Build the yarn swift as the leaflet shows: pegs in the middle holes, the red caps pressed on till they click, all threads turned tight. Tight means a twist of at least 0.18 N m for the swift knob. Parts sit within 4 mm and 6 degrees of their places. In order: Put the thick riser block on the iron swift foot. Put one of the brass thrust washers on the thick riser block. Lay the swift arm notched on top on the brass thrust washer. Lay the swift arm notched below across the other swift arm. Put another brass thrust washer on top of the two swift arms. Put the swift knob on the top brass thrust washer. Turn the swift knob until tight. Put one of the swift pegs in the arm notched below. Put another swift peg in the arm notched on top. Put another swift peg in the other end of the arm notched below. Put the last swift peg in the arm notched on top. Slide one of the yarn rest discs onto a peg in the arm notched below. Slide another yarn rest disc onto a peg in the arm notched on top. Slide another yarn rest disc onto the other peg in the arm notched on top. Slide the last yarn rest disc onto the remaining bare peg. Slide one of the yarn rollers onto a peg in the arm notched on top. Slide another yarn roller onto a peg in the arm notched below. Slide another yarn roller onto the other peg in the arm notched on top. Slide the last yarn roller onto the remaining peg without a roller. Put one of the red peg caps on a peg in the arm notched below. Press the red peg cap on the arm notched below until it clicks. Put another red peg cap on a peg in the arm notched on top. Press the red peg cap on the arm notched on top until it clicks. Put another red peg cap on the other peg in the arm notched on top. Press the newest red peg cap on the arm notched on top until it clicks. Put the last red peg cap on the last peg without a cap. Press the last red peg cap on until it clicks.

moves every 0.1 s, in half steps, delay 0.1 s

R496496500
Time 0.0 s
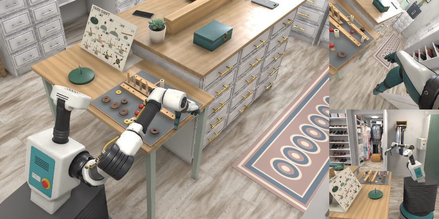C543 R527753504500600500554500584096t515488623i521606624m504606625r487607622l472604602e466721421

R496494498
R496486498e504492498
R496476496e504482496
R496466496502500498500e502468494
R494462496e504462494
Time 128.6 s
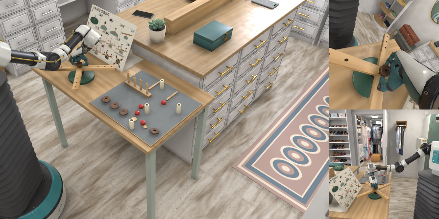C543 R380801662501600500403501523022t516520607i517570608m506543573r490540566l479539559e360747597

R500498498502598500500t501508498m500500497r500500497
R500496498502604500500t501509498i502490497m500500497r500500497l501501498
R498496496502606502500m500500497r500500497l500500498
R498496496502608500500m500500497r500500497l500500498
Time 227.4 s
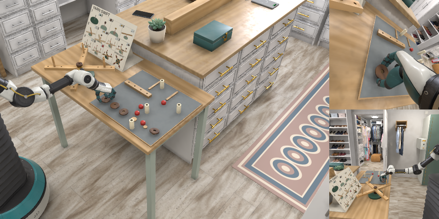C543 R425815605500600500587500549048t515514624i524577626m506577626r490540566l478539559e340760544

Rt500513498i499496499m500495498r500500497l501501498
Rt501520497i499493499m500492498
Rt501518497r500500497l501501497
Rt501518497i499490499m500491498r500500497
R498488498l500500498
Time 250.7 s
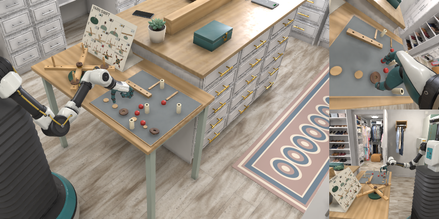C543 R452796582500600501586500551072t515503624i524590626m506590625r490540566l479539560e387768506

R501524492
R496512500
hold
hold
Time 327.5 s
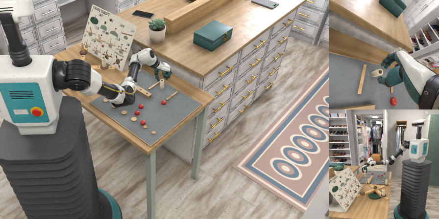C543 R505802636500600499587500549032t515524625i524571625m507570626r490541566l479539560e457760547

R498522498t500505500i500495500m500494500
R498508498t500505500i500495500m500494500
R498502498t500505500i500495500m500494500
Rt500500499i500495500m500499500
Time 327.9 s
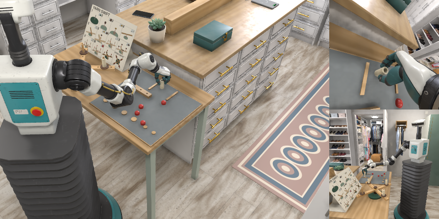C543 R504809636500600499587500549021t515528625i524565625m507563626r490541566l479539560e455760547

R498500498t500500499i500495500
Rt500506498i499499499m499496498
Rt501511498i499498499m499494498r500500498l500501498
Rt501510498i499499499r500500497l501500497
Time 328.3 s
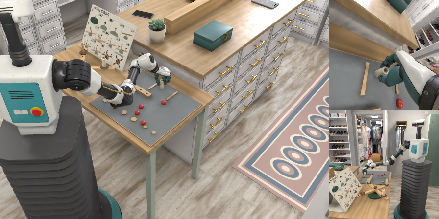C543 R505809636501600499587500549019t515528624i524561626m506562626r490541566l479539560e455760547

Rt501510498i500497499l501501497
Ri499496499r500500497l501501497
R498490496m500494498r500500497
R498476498l500500498
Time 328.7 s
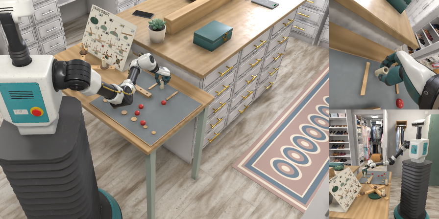C543 R504809636500600499587500549017t515530624i524562625m506561626r490541563l479540556e455760547

R500456498t500510498r500500497l500500498
R498436498i500495499l500500498
R496418500r500501497l500501498
R492404505t500511497r500501497l500501498
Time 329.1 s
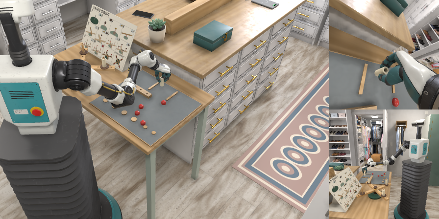C543 R504802636501600499587500549017t515530625i524562626m506561626r490541559l479540554e457760547

R483404519i499495498m500493497l500501498
R469422538500498500500t501513496r499501498
R462446549l500501499
R465472543500498500500r499501499
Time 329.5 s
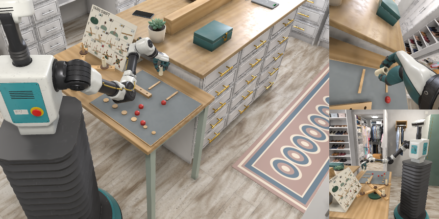C543 R501785640501600500587500549016t515530625i524562625m506561626r490542557l478541551e457756552

R476488528500498500500t501512497i499494498
R489494511
hold
hold
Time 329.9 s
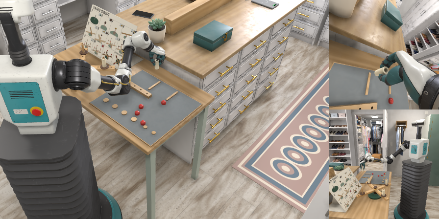C543 R496782647500600499586500550016t515530624i524562625m506561626r489542556l478542551e452753559

hold
hold
B503506504
B508516510
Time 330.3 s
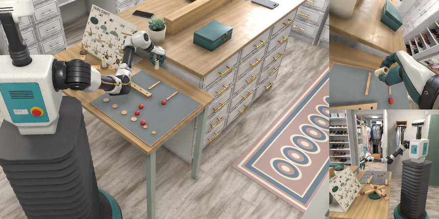C543 R496782646500600500586500550016t515530625i524562625m506561626r489542556l478542551e452753559

B513527516
B518537522
B522547528
B526554532
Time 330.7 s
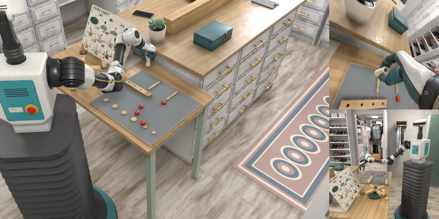C543 R479781656500600500584500554016t515530625i524562625m506561626r489542556l478542551e438753567

B527558535
B527558535
B527558535
B526555533
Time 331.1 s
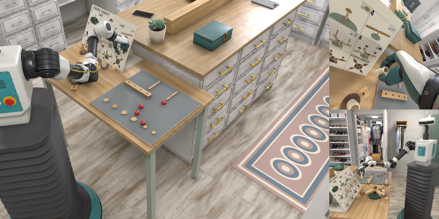C543 R437782675501600500578500562016t515530625i524562625m506561626r489542556l478542551e406753582

B523548530
B519541525
R502496496 B515531519
B510521513
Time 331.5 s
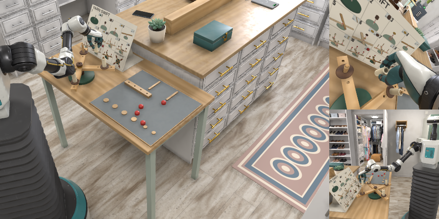C543 R399781688501600500572500569016t515530625i524562625m506561626r489542556l478542551e377753592

hold
hold
hold
hold
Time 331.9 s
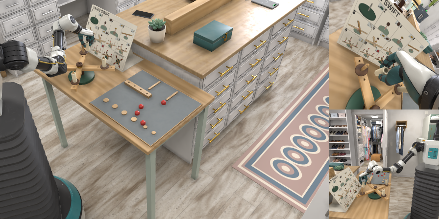C543 R390781690501600500571500571016t515530625i524562625m506561626r489542556l478542551e370753594

hold
hold
hold
hold
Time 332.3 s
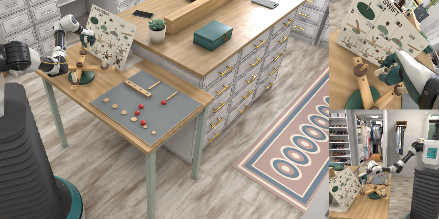C543 R390782691500600500571500571016t515530625i524562625m506561626r489542556l478542551e369753594

hold
hold
hold
R490480503500498500500
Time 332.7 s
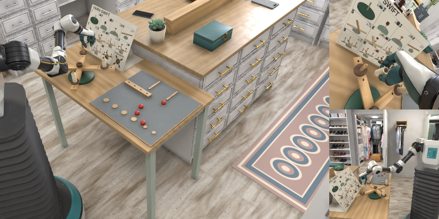C543 R391782690500600500571500571016t515530625i524562625m506561626r489542556l478542551e369753594

R481464511
R471448518500496500500
R468440522500494500500
R470438522500494500500
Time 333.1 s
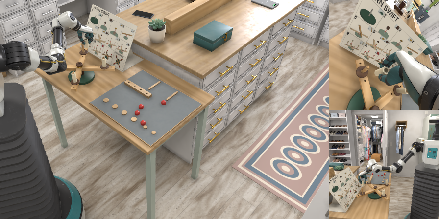C543 R387776693500600500570500572016t515530625i524562625m506561626r489542556l478542551e367750597

R471444520500494500500
R475454516500494500500
R479464514
R484484507502498500500
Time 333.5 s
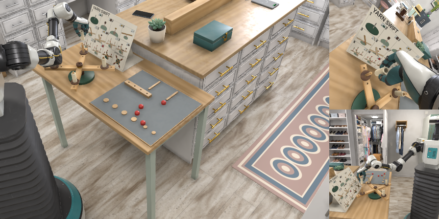C543 R382765698500600499566500575016t515530625i524562625m506561626r489542556l478542551e362744603

R490504503
hold
hold
R500496496
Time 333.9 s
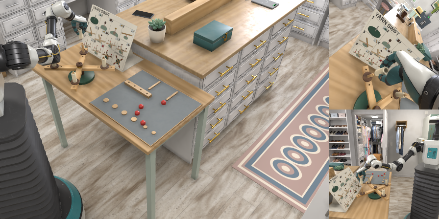C543 R379765699500600500566500575016t515530625i524562625m506561626r489542556l478542551e360743604

hold
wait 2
R498516496
R498536496
R498544496
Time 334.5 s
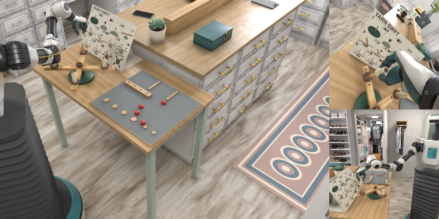C543 R380766699500600500566500575016t515530625i524562625m506561626r489542556l478542551e360743604

R500534496
R500526496
R498522496
R498528498
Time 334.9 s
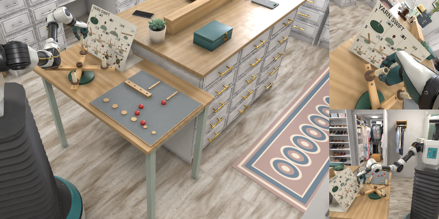C543 R380775699500600500566500575016t515530625i524562625m506561626r489542556l478542551e360746602

R498536498
R498550496
R500556496
R500548496
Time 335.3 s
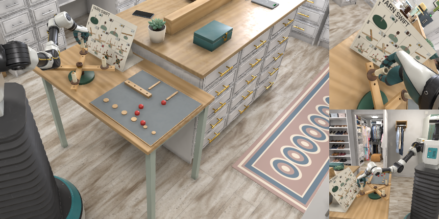C543 R379783699500600500566500575016t515530625i524562625m506561626r489542556l478542551e360748600

R498530498
R498512496
R498502496
R500498496
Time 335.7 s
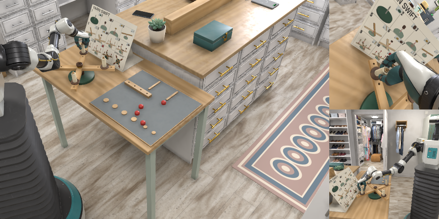C543 R379791699500600500566500575016t515530625i524562625m506561626r489542556l478542551e359749599

hold
hold
R500496498t501506499i499497500m500497499
Rt499500500i500499500m500499500
R500494496t500498500i500502500m500502500
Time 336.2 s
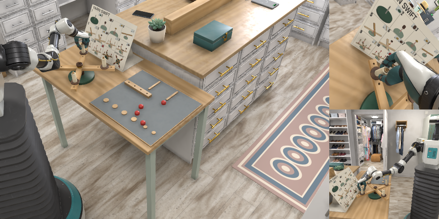C543 R379791699500600500566500575017t515530625i524562625m506561626r489542556l478542551e359749599

Rt500496500i500504500m500504500
R498494498t500491499i500511499m500512499r500499502l500499501
R498494498i500509500r501497503l501498505
Rt500496500i500505500m500507500r500499506l500499503
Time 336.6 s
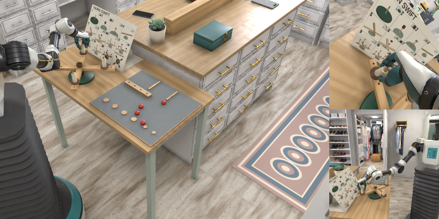C543 R380791699500600500566500575026t515525625i524567625m506566626r489542556l478542551e359749599

Rm500501500r500499504l501499506
Rr500500503l501499504
R500482498t500499500i500502500m500501500r500500502
R500458498m500501500r500500502l500500502
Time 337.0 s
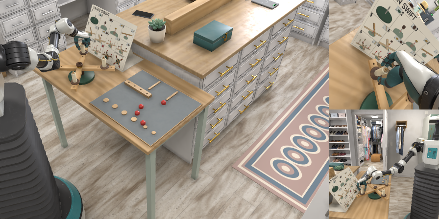C543 R379790699500600500566500575036t515521625i524572625m506573625r490540562l479540557e359749599

R501430492500496500500r500500502l500500502
R503412482500492500500r500500502
R509428463500484500500r500500502
R518470441500474500500
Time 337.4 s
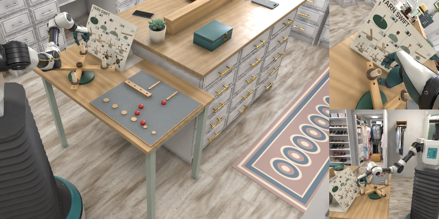C543 R380779698500600500564500577039t514520624i524574625m506574625r490540564l478539560e361749599

R519504432498470500500
R516510443498476500500
R507506465498484500500
R501500484
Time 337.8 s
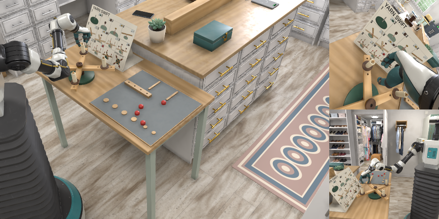C543 R384776686500600500549500587039t515520624i524574625m506574625r490540566l479539560e374757589

hold
hold
hold
hold
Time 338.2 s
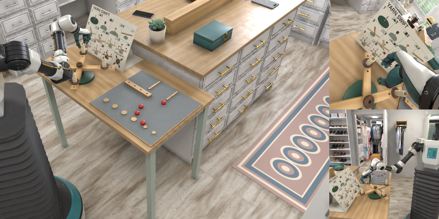C543 R384777685500600499546500589039t515520624i524574625m506574625r490540566l479539560e376757588

hold
B498499497
B492496487
B484492474
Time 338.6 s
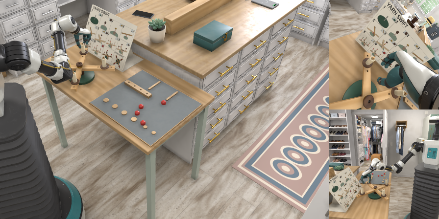C543 R385777684500600499547500588039t515520624i524574625m506574625r490540566l479539560e376757587

B475489460
B467485448
B461483440
B457482434
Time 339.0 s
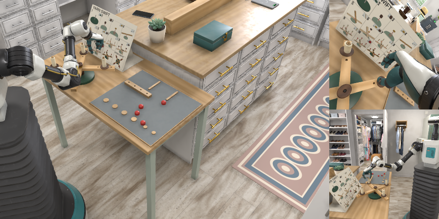C543 R410777667500600499556501583039t515520624i524574625m506574625r490540566l479539560e392758571

B454481429
R492496501 B454480428
B456481431
B460483437
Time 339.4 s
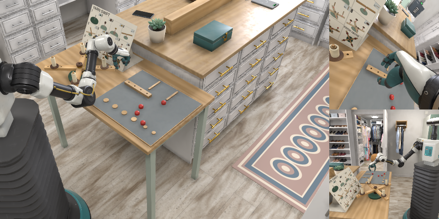C543 R452777627500600499572500569039t515520624i524574625m506574625r490540566l479539560e413758538

B465485445
B472487455
B480491468
R498500504500500500500 B488495482
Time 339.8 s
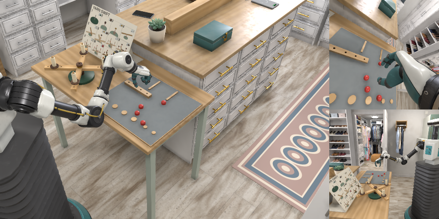C543 R479776589500600500583500556039t515520624i524574625m506574625r490540566l479539560e426758509

hold
hold
hold
hold
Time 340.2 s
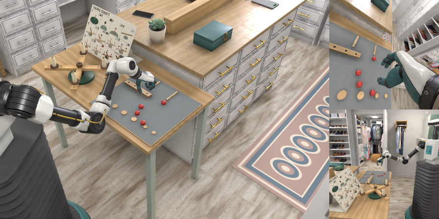C543 R483777582500600500584500554039t515520624i524574625m506574625r490540566l479539560e427758502

hold
hold
hold
hold
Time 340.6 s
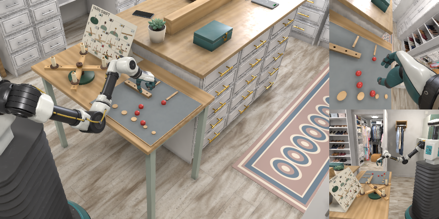C543 R483777582500600500584500554039t515520624i524574625m506574625r490540566l479539560e428758502

hold
R494514478500506500500
R491534455500514500500
R487556433500520500500
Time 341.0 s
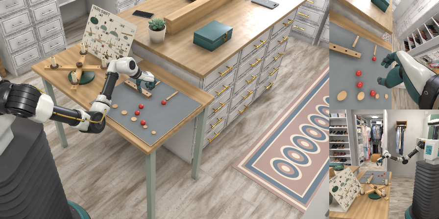C543 R483778581500600500585500553039t515520624i524574625m506574625r490540566l479539560e428758501

R486566421500524500500
R486572421500524500500
R487566433500522500500
R489556461500514500500
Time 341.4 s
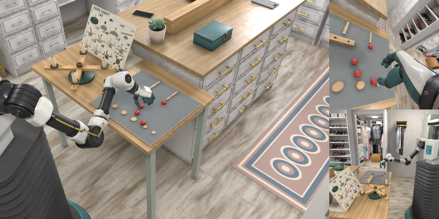C543 R481792566500600500592500538039t515520624i524574625m506574625r490540566l479539560e427765485

R495542482
R498524496
hold
hold
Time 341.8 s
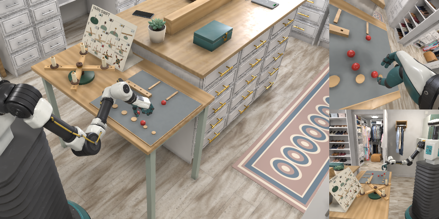C543 R480801561500600500595500533039t515520624i524574625m506574625r490540566l479539560e425768479

hold
hold
R498518498
R498542498500500498500
R496556498
